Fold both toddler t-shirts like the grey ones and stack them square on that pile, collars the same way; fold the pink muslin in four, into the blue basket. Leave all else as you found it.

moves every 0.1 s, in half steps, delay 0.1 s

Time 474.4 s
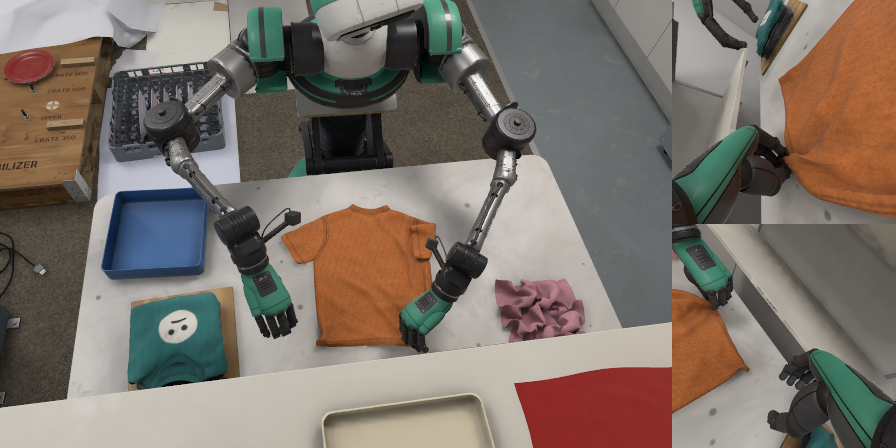C558 R478744345500600500551500414046t515517625i521577626m504577625r487578622l472580610e418707434 L552768341514594468591500540000t516452621i522438626m504451622r488448622l472447609e603715440

L519498507t499516504i499501499m500489503r500493500l500494500
L517500508t500519503i500494500m500486502r500492500l500492500
L517498508t500505500i500499499m500492501r500498499l500497500
L512496507t500507500i500493500m500487501r500493500l500491500
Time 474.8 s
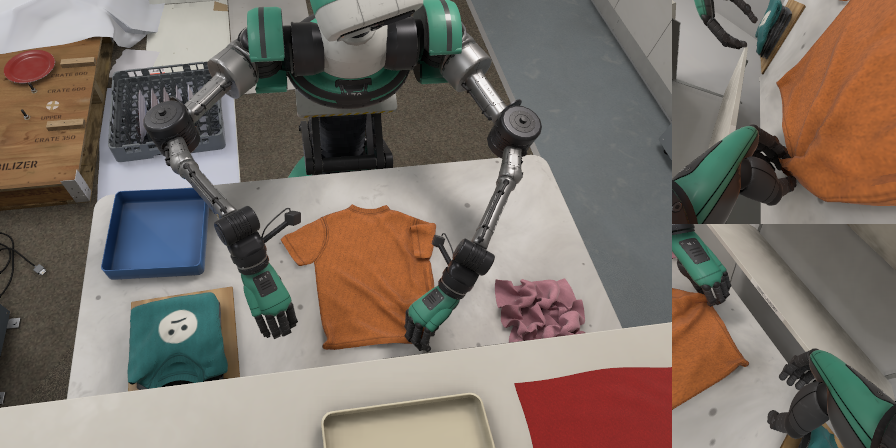C558 R478744345500600500551500414046t515517625i521577626m504577625r487578622l472580610e418707434 L556768343514594468591500540018t515470625i521436626m504437625r488437622l472436609e606715442

L507494506t500508499i499487499m500484499r500490500l501489500
L504496503t500510499i499484499r500489500l501488500
Lt500507500i500492500m500496500r500492500
Li500499500m500502500
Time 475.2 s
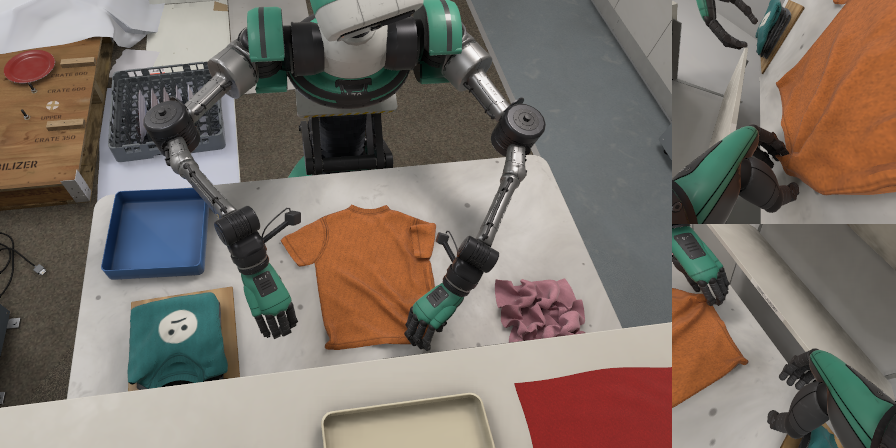C558 R478744345500600500551500414046t515517625i521577626m504577625r487578622l472580610e418707434 L558767344514594468591500540043t515480624i521424625m504420625r487426622l473424610e608714443

Li501502501m500504500
hold
hold
L501488502503500501500t500497500i500502500m500502500r500502500l500501500
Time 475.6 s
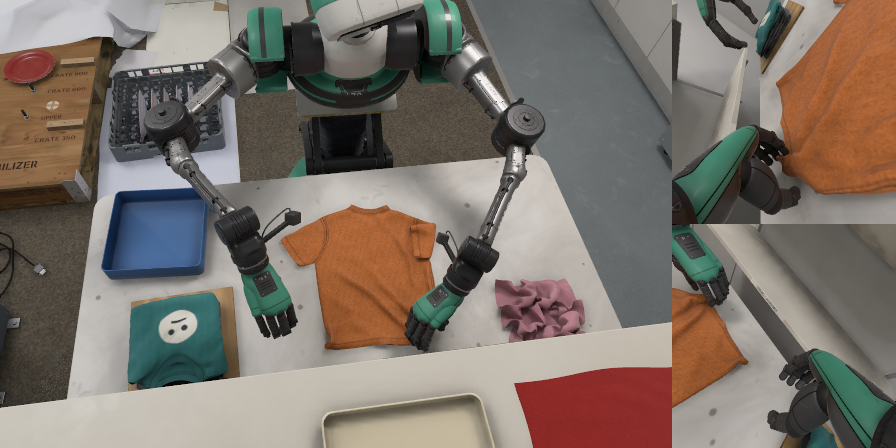C558 R478744345500600500551500414046t515517625i521577626m504577625r487578622l472580610e418707434 L558767344514594468591500540046t515484625i521422625m504422625r487423622l473421609e608715443

L504478503t500495500i500505500m500505500r500505500l500504500
L504464505505500502500
L507456510508500503500i500501500m500500501r500505500l500505500
L510450515509502505500t501490498i500504499m500501500r500504500l500505500
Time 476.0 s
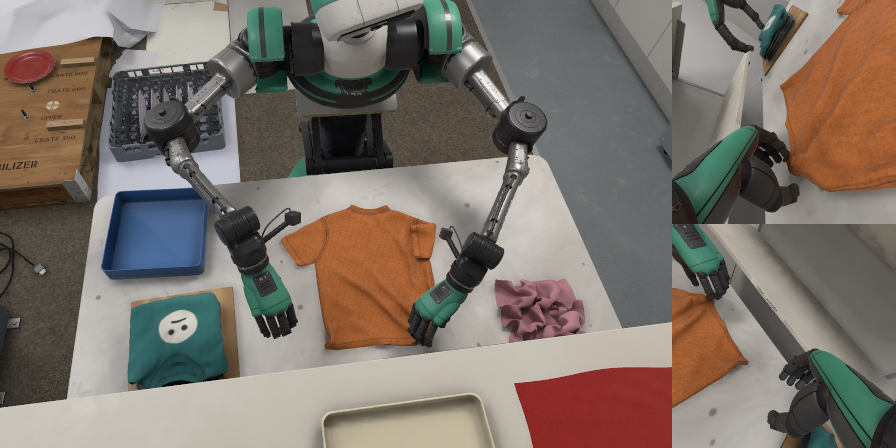C558 R478744345500600500551500414046t515517625i521577626m504577625r487578622l472580610e418707434 L558762345513595472591500540038t515479625i521426625m504426625r487427622l473424609e609713443

L512454521511506504500t500498500i500501500r500502500l500503500
L514458529513508505500t500494499i500505500m500503500r500503500l500504500
L514462538515508504500t500505501i500500501m500501500r500497500l500497500
L514466549515510504500r500497500e526482517
